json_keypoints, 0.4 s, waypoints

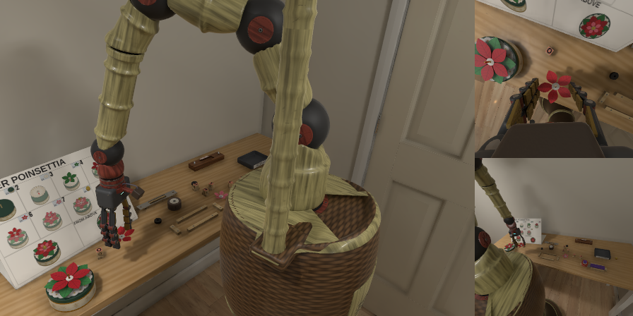R 471 206 911, 1 0 -100, 32 -95 0, 67. Camera -257 674 1612, 50 -73 -47, -81 -58 4
{"arm": {"points": [470.6, 206.6, 1031.4, 457.3, 247.8, 911.3, 485.1, 165.0, 911.5]}}

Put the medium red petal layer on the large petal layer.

{"arm": {"points": [479.0, 319.7, 1062.0, 453.5, 349.7, 942.1, 502.8, 289.4, 941.8]}}
